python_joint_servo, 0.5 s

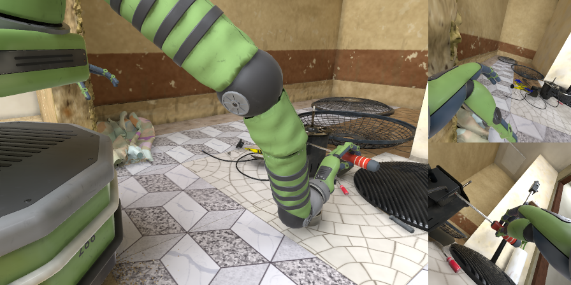R joints 87 105 38 48 -69 -79 -20, 454 -816 103, 62 -71 -32, 33 -13 93, 19, tips 21 67 141, 24 102 143, 6 100 145. L joints 10 64 4 116 -53 -50 34, 569 -5 306, -1 -77 -64, -95 22 -24, 118, tips 15 27 141, 23 -110 144, 6 -110 144. Torso joints 17. Camera -340 -573 452, 93 17 -33, 18 -98 0
right.servo_j([1.517, 1.828, 0.657, 0.834, -1.203, -1.375, -0.355])
right.gripper.move(0.019)
right.move_thumb(0.021, 0.067, 0.141)
right.move_index(0.024, 0.102, 0.143)
right.move_middle(0.006, 0.100, 0.145)
left.servo_j([0.181, 1.119, 0.072, 2.017, -0.920, -0.871, 0.597])
left.gripper.move(0.118)
left.move_thumb(0.015, 0.027, 0.141)
left.move_index(0.023, -0.110, 0.144)
left.move_middle(0.006, -0.110, 0.144)
torso.move(0.017)

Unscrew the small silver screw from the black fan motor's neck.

right.servo_j([1.585, 1.713, 0.646, 1.059, -1.135, -1.262, -0.449])
right.gripper.move(0.004)
right.move_thumb(0.023, 0.090, 0.130)
right.move_index(0.023, 0.089, 0.144)
right.move_middle(0.006, 0.087, 0.144)
